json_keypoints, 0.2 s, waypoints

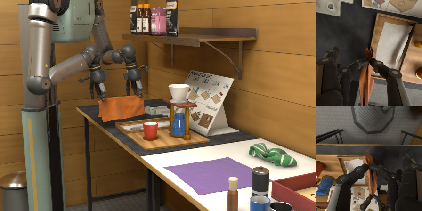R 189 59 965, 14 15 -98, -69 72 1, 0, tips 0 -10 143, 23 78 145, 0 7 144, -23 77 145. L 335 200 962, 16 17 -97, 69 -72 -1, 0, tips 0 9 144, 23 -78 145, 0 -7 144, -23 -78 145. Base. Camera 946 -1825 1333, -24 95 -20, 97 24 -1
{"right": {"points": [171.8, 40.0, 1082.5, 195.5, 51.4, 965.0, 181.6, 65.8, 965.3], "thumb": [0.0, -10.2, 143.3], "index": [23.0, 77.6, 145.0], "middle": [0.0, 6.8, 143.8], "ring": [-23.0, 77.4, 145.4]}, "left": {"points": [315.4, 180.0, 1078.3, 341.6, 193.2, 961.5, 327.8, 207.6, 961.8], "thumb": [0.0, 9.0, 143.7], "index": [23.0, -78.0, 145.3], "middle": [0.0, -7.5, 144.3], "ring": [-23.0, -77.8, 145.4]}, "base": [0.0, 0.0, 0.000]}

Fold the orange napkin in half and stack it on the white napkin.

{"right": {"points": [177.8, 51.1, 1085.1, 202.3, 61.9, 967.6, 188.8, 76.7, 967.9], "thumb": [0.0, 6.4, 134.6], "index": [23.0, 77.6, 144.9], "middle": [0.0, -16.6, 130.2], "ring": [-23.0, 77.5, 145.3]}, "left": {"points": [323.9, 185.1, 1081.0, 351.2, 198.2, 964.4, 337.8, 213.1, 964.7], "thumb": [0.0, -8.9, 134.0], "index": [23.0, -78.3, 145.0], "middle": [0.0, 17.5, 129.7], "ring": [-23.0, -78.4, 145.0]}}
